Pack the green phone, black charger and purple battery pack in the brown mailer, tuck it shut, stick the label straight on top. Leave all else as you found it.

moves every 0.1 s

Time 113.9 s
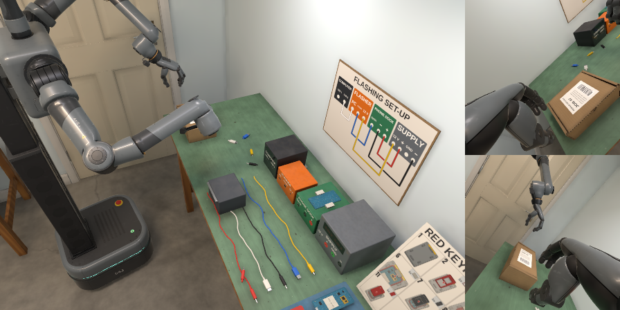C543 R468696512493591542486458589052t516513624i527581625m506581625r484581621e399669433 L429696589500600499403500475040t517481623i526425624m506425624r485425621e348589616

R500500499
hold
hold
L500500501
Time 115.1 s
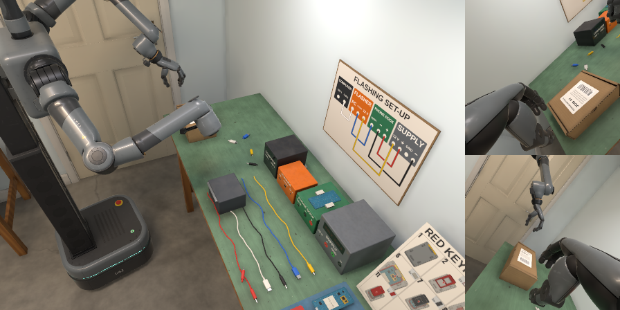C543 R468696512493591542486458589052t516513624i527581625m506581625r484581621e399669433 L429696589500600500403500475040t517481623i526425624m506425624r485425621e348589616

hold
hold
hold
hold
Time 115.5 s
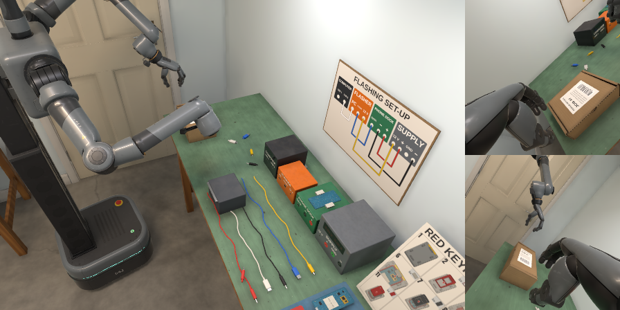C543 R468696512493591542486458589052t516513624i527581625m506581625r484581621e399669433 L429696589500600500403500475040t517481623i526425624m506425624r485425621e348589616

done
